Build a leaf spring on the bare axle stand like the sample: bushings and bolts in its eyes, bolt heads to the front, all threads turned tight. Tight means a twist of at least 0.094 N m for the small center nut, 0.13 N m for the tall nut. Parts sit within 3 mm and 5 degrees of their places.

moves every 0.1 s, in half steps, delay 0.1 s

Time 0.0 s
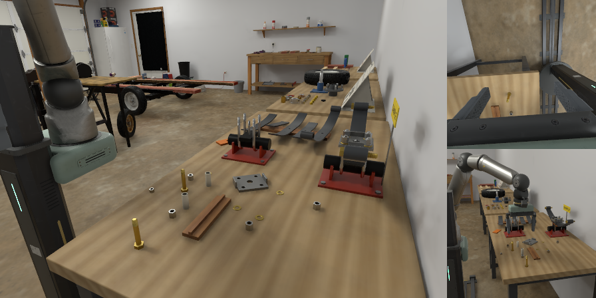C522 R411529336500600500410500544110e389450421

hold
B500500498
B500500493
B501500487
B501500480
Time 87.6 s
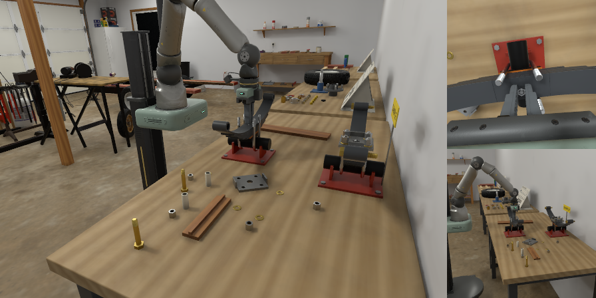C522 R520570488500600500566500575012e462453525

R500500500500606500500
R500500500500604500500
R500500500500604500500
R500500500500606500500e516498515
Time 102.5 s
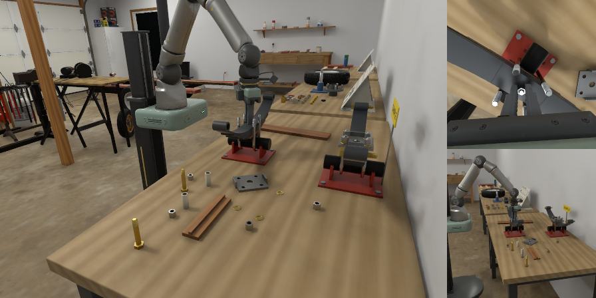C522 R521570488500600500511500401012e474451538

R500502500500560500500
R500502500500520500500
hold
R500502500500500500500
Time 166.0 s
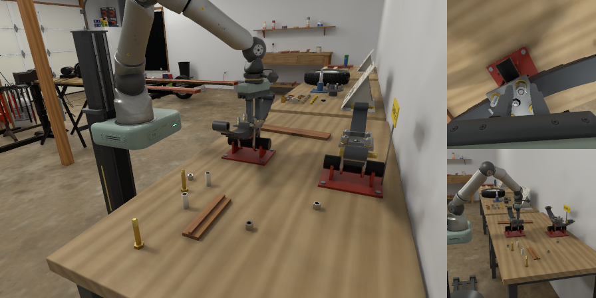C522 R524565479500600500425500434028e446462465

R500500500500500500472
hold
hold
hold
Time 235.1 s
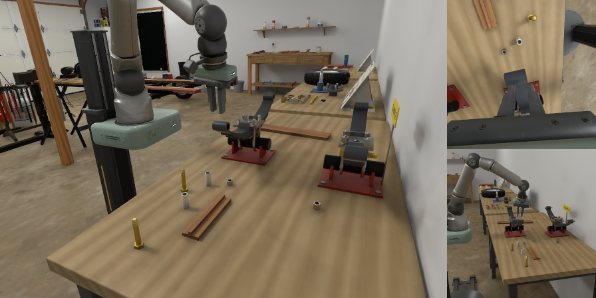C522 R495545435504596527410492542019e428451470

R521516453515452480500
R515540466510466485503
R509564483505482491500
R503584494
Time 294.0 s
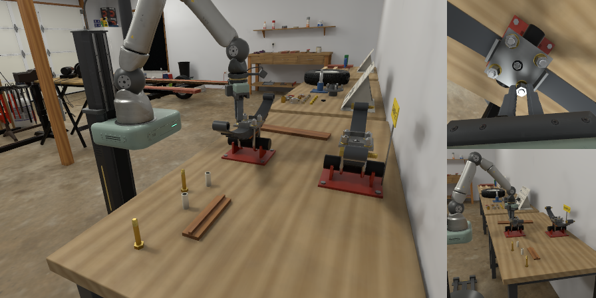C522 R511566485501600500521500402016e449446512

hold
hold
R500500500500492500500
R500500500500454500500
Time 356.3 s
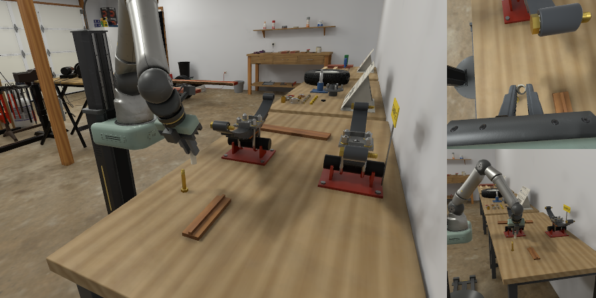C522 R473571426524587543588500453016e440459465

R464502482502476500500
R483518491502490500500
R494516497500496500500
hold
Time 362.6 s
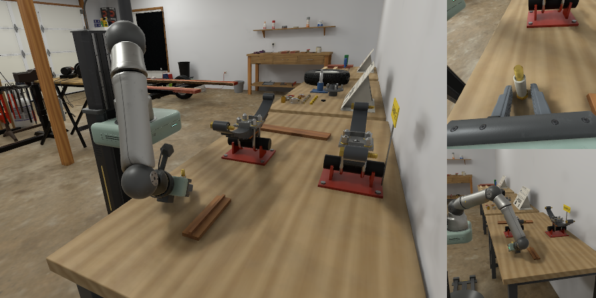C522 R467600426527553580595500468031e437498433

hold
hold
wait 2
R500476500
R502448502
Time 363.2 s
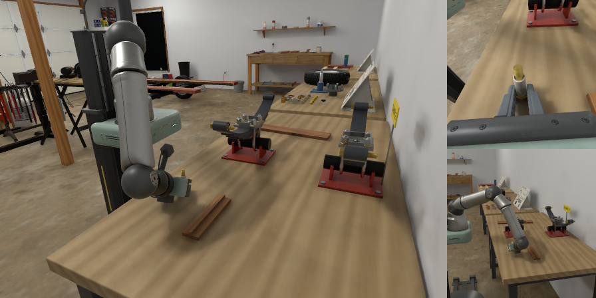C522 R467600426527553580595500467018e437498433

R503414507497498495500
R504390511495492491500
R509378522492486487500
R517380535487478478500
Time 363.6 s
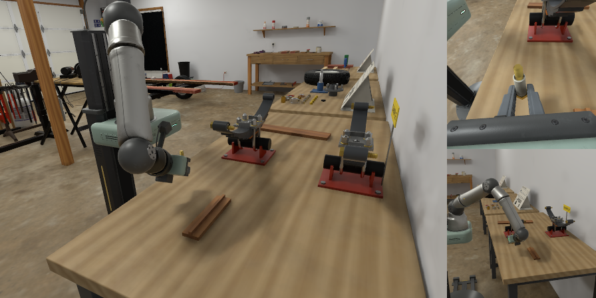C522 R467579427527555579596495471018e435479443

R523394550480468469500
R527414561476458460500
R530444567474452458500
R530468569476450458500
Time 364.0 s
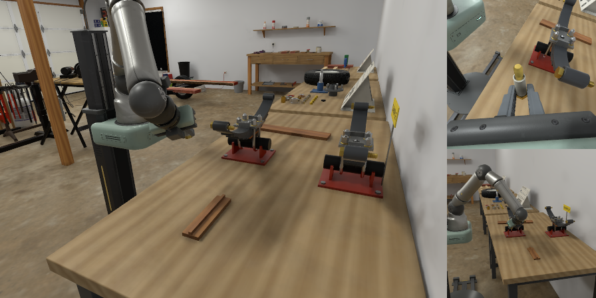C522 R473558439521561576595467500018e432461458

R530484569478450458500
R532494570478448458500
R532498570478446460500
R530498569480444461500
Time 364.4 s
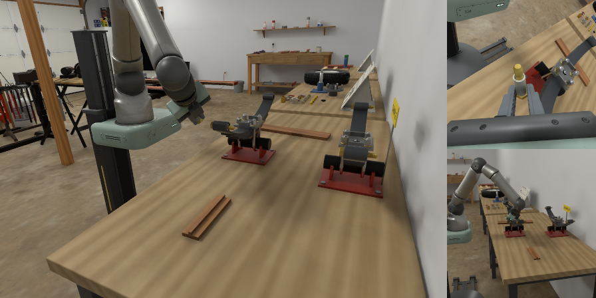C522 R479555453514568572576446537018e432455466

R530498567483444463500
R530498567485442463500
R532498570487442464500
R530498569487440466500
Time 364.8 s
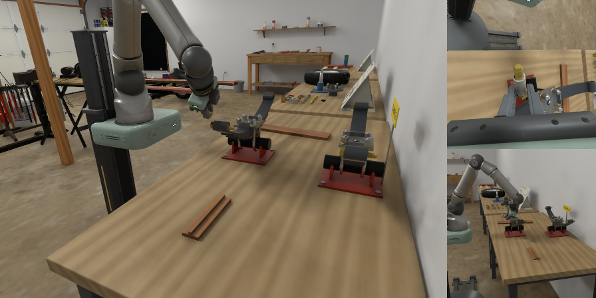C522 R486555468504575566534437570018e432450474

R530498569489440468500
R532496570491438468500
R530496569493438469500e510496514
R530496567494438471500e513500510
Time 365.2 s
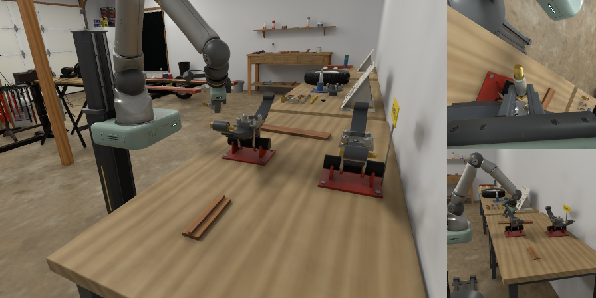C522 R493554485494581558476443578018e435447481

R530496567496436473500
R532498570498436473500
R532498570502436474500
R530496567504434476500
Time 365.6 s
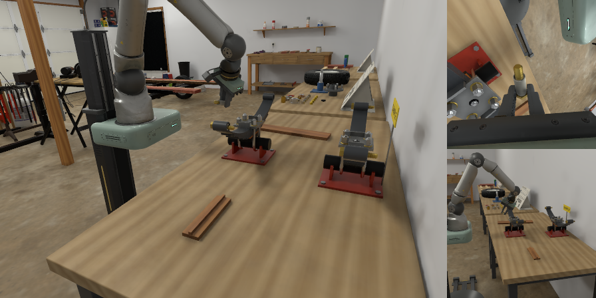C522 R500553501485585550431454556018e440448483

R530496567503434478500
R530496569505434479500
R532496570507434481500
R532496570509434483500
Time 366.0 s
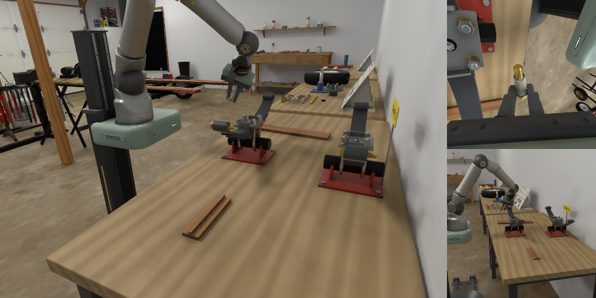C522 R507553516475587543406467511018e448452484

R530496569511432483500
R530496567513432484500
R530496569514434486500
R530496569516434488500
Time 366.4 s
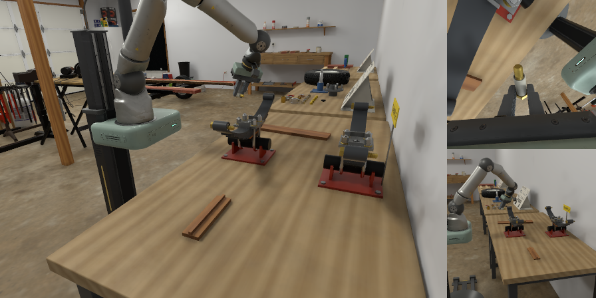C522 R514552531465587534411480460018e461459485

R530496567518434491500
R531496565519436493500
R526504558519444493500
R519514545515456494500
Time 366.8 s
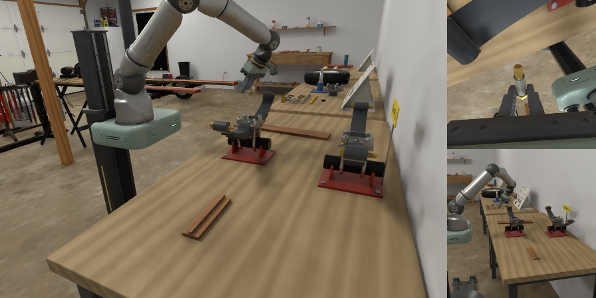C522 R520551544457586527436492423018e472467487

R512526526509474497500
R506536513504488499500
R501524504
R500508500
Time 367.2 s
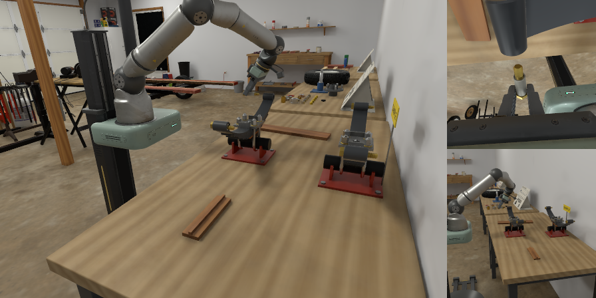C522 R523557551453585524456500410018e480475490

hold
hold
hold
R513500494500500502500
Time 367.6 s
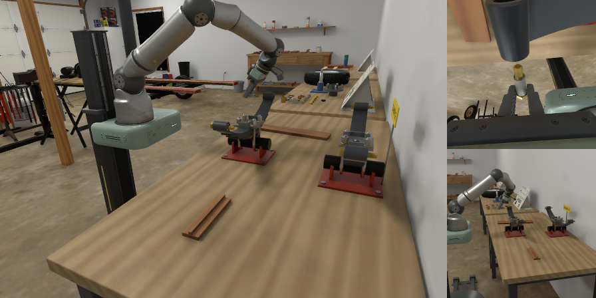C522 R523558551453585524455500411018e480475490

R526500488
R530502488
R524500489
R522500489
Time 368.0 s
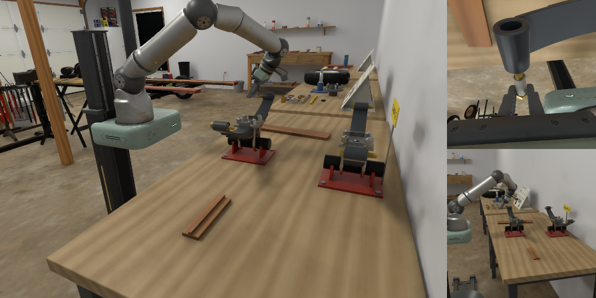C522 R528558549452585524455500410018e483479490

R520500489
R522500489
R522500489
R520500489
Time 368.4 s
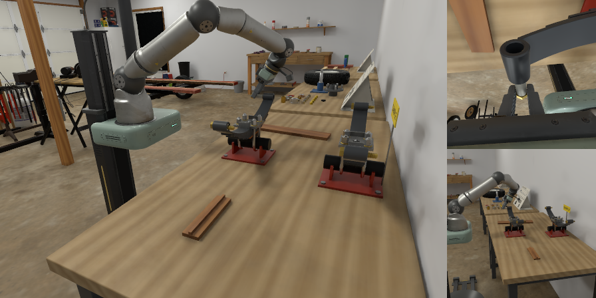C522 R532558546452585524455500410018e485482491

R520500491
R515500492
hold
hold
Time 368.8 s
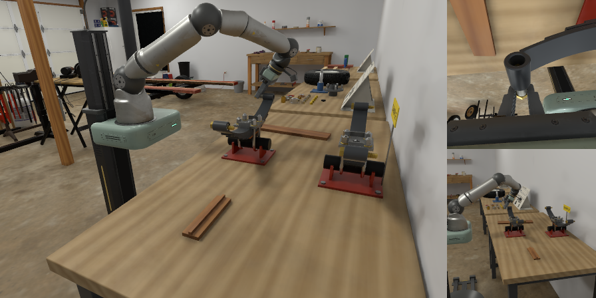C522 R535558545452584524456500410018e486483491

hold
R500500500500500500500
hold
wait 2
R500500500500500500511
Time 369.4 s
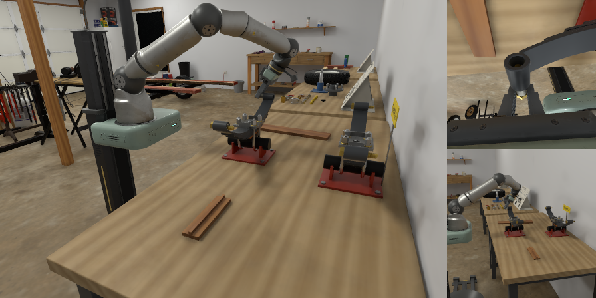C522 R535558545452584524456500410018e486483491

hold
hold
hold
R496500501500500498500
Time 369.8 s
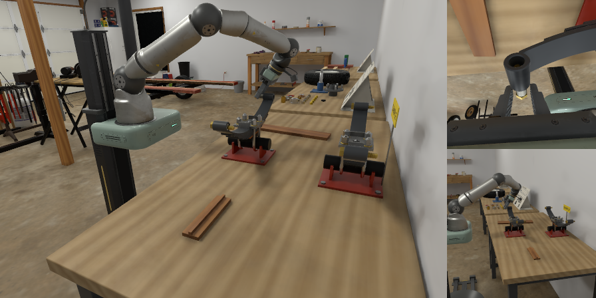C522 R535558545452584524456500410029e486483491

R487500508499500496500
R478500511494500487500
R482502509486500472500
R485500506478500458500
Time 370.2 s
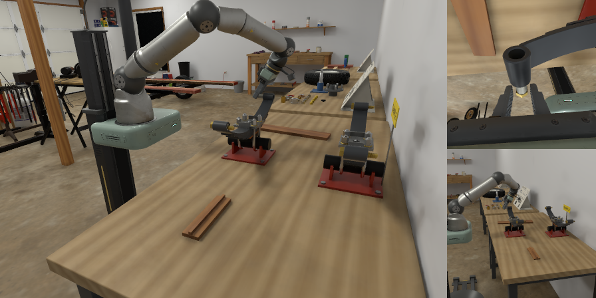C522 R533558546456587522456500410029e483479491

R487500506473500449500
R489498506475500450500
R491496505484500461500
R496498501489500476500
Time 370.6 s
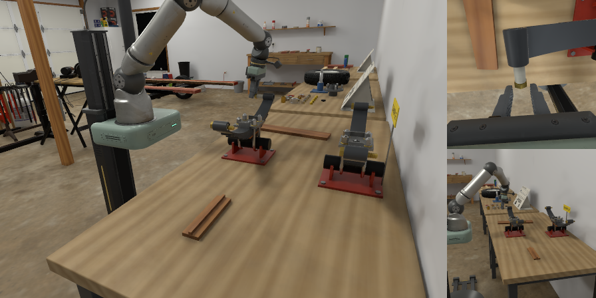C522 R530558548489599505456500410029e470461497

hold
R500500500498500498471
hold
hold
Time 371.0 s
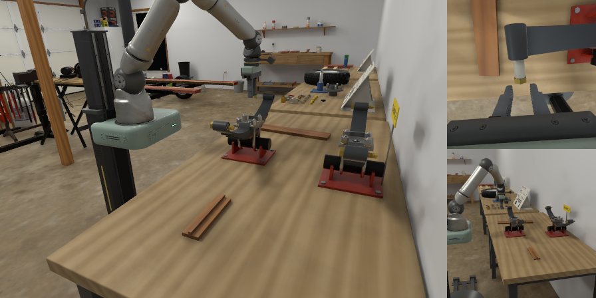C522 R529558548500600500455500410027e465457500

hold
R504500499
R513500494
R522500489
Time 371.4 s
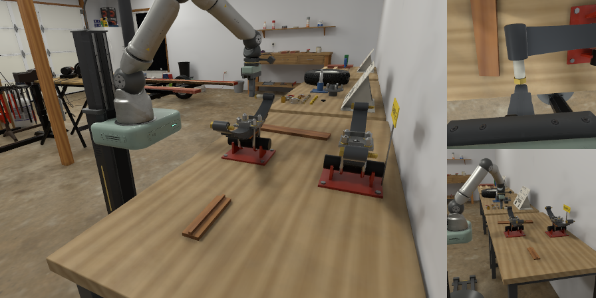C522 R530558548500600500456500410000e465457500

R524500487
R531500484
R531500484
R524500485
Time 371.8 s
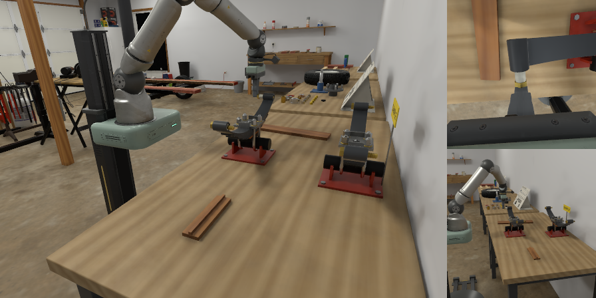C522 R534558545499600500456500410000e468460499

R520500489
R515500492
hold
hold
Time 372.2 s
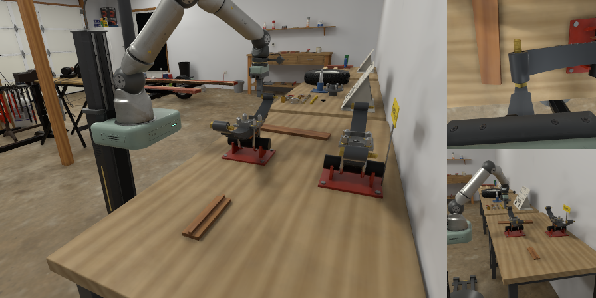C522 R537558544499600500456500410000e469461499

R489494504
R472484514498500498521
R467462517
R474442512500500500540
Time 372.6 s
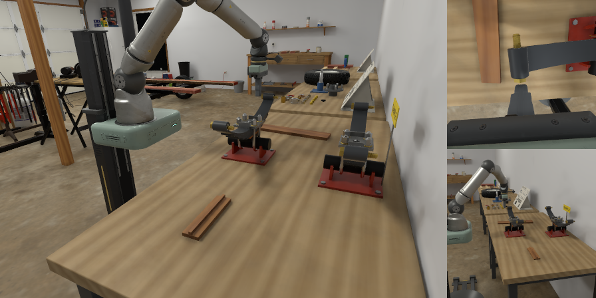C522 R534556545500600500456500410000e467459499

R483426508500500502540
R485420506500500502540
R489436506500500500520
R493458503
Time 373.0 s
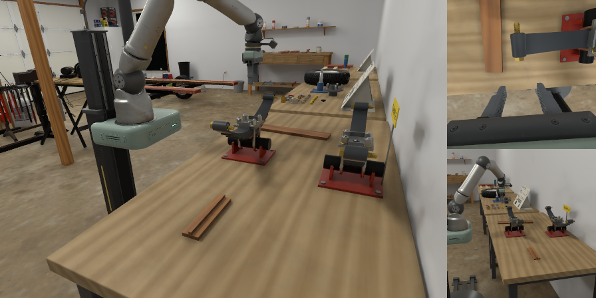C522 R530539548500600500456500410060e457451502

R498480502
R500494500
hold
hold
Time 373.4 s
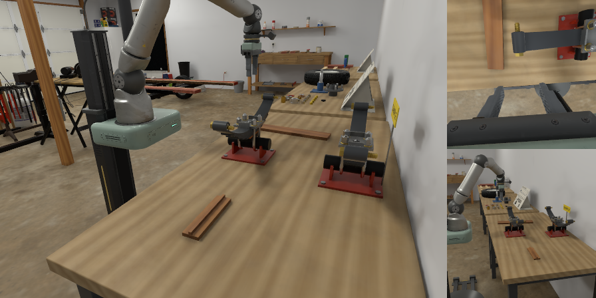C522 R529535548500600500455500410060e456450502

hold
hold
hold
hold
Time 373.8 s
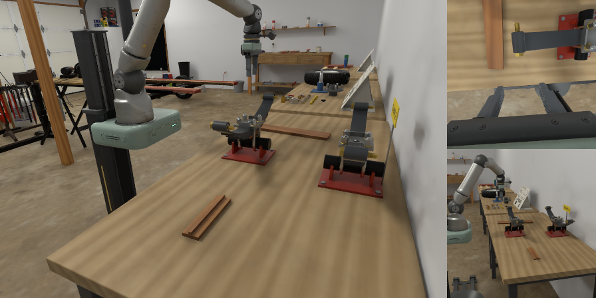C522 R529535548500600500455500410060e456450502

hold
hold
hold
hold
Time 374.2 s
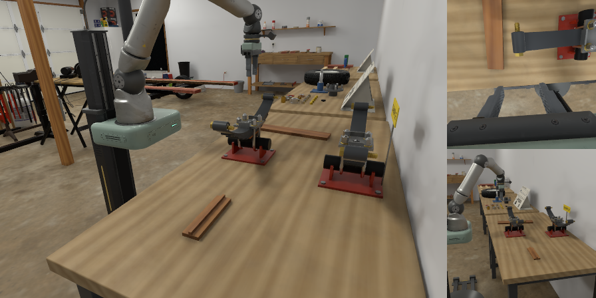C522 R529535548500600500455500410060e456450502

done
